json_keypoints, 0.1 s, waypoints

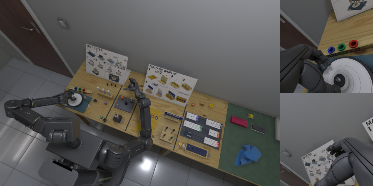R 565 -70 339, 2 99 -12, 100 -2 -2, 81, tips 13 -10 103, 18 89 104, 3 90 105, -11 90 102, -24 88 86. L 391 410 80, 7 -6 -100, -79 -62 -2, 44, tips 13 -6 105, 20 -63 106, 5 -61 105, -8 -36 47, -18 -35 43. Base. Camera 53 -374 1382, 41 16 -90, 37 -93 0
{"right": {"points": [563.0, -189.0, 353.4, 514.8, -68.9, 340.1, 615.3, -70.9, 337.9], "thumb": [12.5, -10.3, 103.3], "index": [17.8, 89.0, 104.3], "middle": [3.3, 89.6, 105.3], "ring": [-10.6, 89.9, 102.2], "little": [-23.6, 87.9, 85.8]}, "left": {"points": [383.1, 417.0, 200.0, 366.3, 390.3, 79.9, 416.3, 429.4, 81.0], "thumb": [13.3, -5.6, 104.7], "index": [20.5, -62.7, 105.8], "middle": [5.2, -60.7, 105.2], "ring": [-8.3, -35.8, 47.3], "little": [-18.2, -34.6, 43.1]}, "base": [0.0, 0.0, 0.000]}

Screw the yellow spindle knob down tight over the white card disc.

{"right": {"points": [562.9, -189.3, 353.2, 514.8, -69.2, 340.0, 615.3, -71.2, 337.9]}, "left": {"points": [407.9, 417.7, 248.1, 387.2, 387.9, 128.0, 444.9, 432.9, 129.2], "thumb": [12.3, -5.6, 104.7], "index": [20.4, -70.7, 105.7], "middle": [5.2, -69.5, 105.0], "ring": [-8.3, -33.8, 53.3], "little": [-18.2, -33.6, 48.1]}, "base": [-0.1, -0.3, 0.000]}
